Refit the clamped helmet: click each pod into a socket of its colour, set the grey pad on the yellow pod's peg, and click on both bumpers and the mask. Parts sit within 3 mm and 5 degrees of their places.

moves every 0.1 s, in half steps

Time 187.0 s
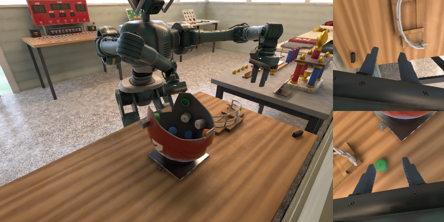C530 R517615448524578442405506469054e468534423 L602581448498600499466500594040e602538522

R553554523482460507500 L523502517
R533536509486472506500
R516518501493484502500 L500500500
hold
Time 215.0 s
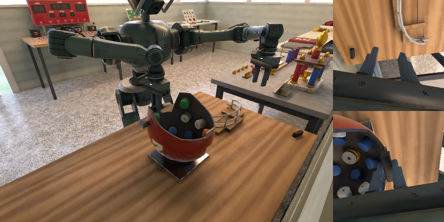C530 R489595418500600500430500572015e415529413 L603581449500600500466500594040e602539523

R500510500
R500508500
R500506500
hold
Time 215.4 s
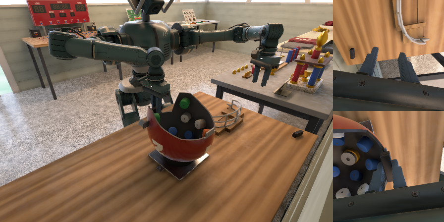C530 R489596418500600500431500572015e415530412 L603581449500600500466500594040e602539523

hold
hold
R500506500
R500512500
R500516500
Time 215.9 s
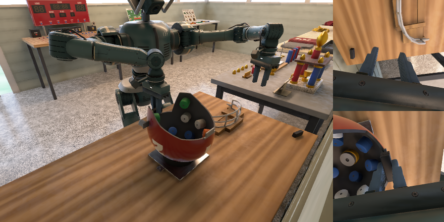C530 R489598418500600500431500572015e415531412 L603581449500600500466500594040e602539523

R500514500
R501514501
R500520500
R500526500
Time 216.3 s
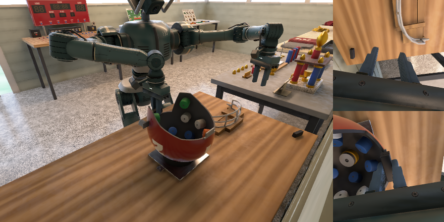C530 R489599418500600500431500572015e416531412 L603581450500600500466500594040e602539523

R500530500
hold
hold
R499524501
R500516500
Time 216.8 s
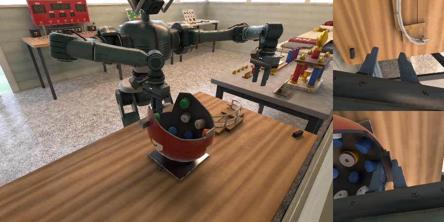C530 R489599418500600500431500572015e415531412 L603581450500600500466500594040e602539523

R500506500
R500498500
R500496500
hold
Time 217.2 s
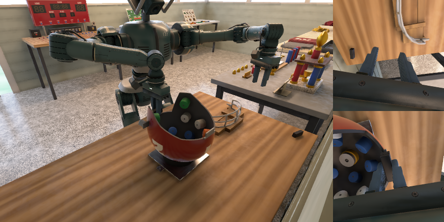C530 R489599418500600500431500572015e415531412 L603581449500600500466500594040e602539523

hold
hold
R500498500500500500513
R501500499
hold
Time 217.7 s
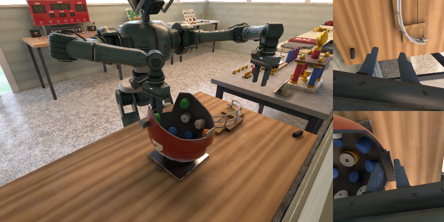C530 R490599418500600500431500572027e415531412 L603581449500600500466500594040e602539523

hold
hold
hold
hold
R499482499 L514514494494486503534
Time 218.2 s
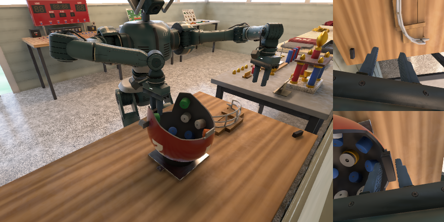C530 R490599418500600500431500572028e415531412 L604581449500600500465500594040e602539523

R494462497 L531530488486470506500
R477452486501506501500e473476510 L551548482475454509500
R453452471504512501500 L565560476469440512500
R431456453506516503500 L573568473465432513500
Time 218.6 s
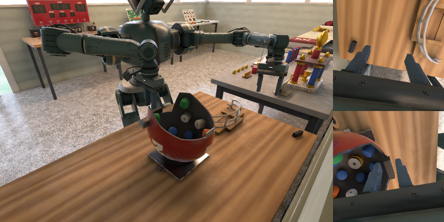C530 R482588413499600502435498576028e409528414 L616593445496598480431512572073e604544529

R417462442504516504500 L576568473463430512500
R413470432503516503500 L580568475463430512500
R412476424501516501500e440508522 L583568475462430513500
R417482419500516503500e452504521 L580568475462430513500
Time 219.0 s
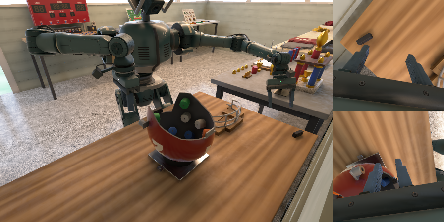C530 R463581397499600504445496583028e394529419 L633608439505589454404517522074e604553535

R419484417500516503500e465506516 L579568476461430515500
R418486415499516501500e469508515 L575568475461434515500
R419486417497514500500e478504512 L566560475463440515500
R418486415497514500500 L548548477469452512500
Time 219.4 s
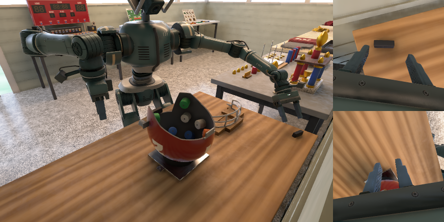C530 R445578378499600504455496589028e387530422 L648622434522575438404505471074e603561533

R418486415497516500500 L529534481478468509500
R421488421496516501500 L513516490487484504500
R425490425494514500500
R444492443496510499500 L499500499
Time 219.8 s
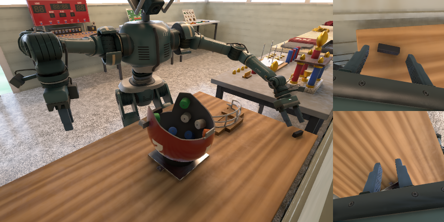C530 R428575361500600501465499594028e386531423 L650625432527570435408499461074e602564531

R463494461497508500500
R484496479
hold
R500500500
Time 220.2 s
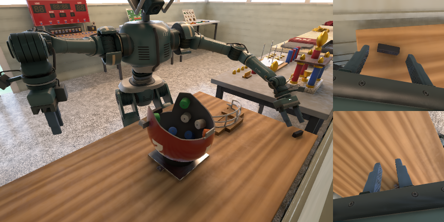C530 R425575358500600501468500595028e388531422 L650625432527570435408500461074e602564531

hold
L501502499
L501514490501498501500
L502526480503496500500
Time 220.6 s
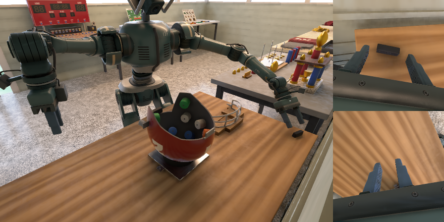C530 R425575358500600500468500595028e387531422 L650627430528571435408499460074e602565530

L507534476501496499500
L511534477
L511530480
L507524484
